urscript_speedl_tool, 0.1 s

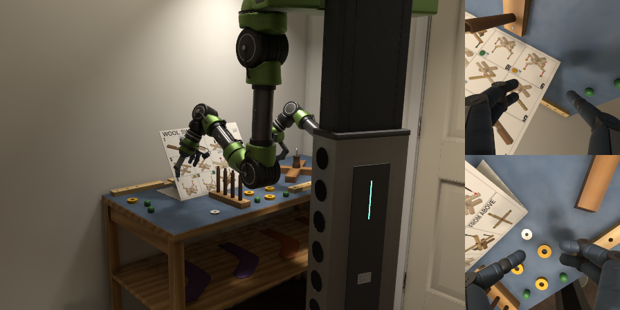R 168 425 1848, -10 98 16, 99 8 9, 46, tips 0 -32 129, 12 31 130, -12 31 130. L -181 409 1629, -20 84 50, -54 33 -77, 74, tips 0 46 145, 12 -45 147, -12 -45 146. Base. Camera 1351, 0 21 98, 100 0 0

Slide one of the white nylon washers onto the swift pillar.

speedl(in_tool([-0.017, 0.010, 0.082, 0.00, 0.00, 0.00]), a=5) # right
rq_move(162) # right
set_thumb([0.000, 0.000, 0.000]) # right
set_index([0.000, 0.000, 0.000]) # right
set_middle([0.000, 0.000, 0.000]) # right
speedl(in_tool([0.038, 0.029, 0.069, 0.00, 0.00, 0.00]), a=5) # left
rq_move(104) # left
set_thumb([0.000, 0.000, 0.000]) # left
set_index([0.000, 0.000, 0.000]) # left
set_middle([0.000, 0.000, 0.000]) # left
set_base([0.000, 0.000, 0.00])
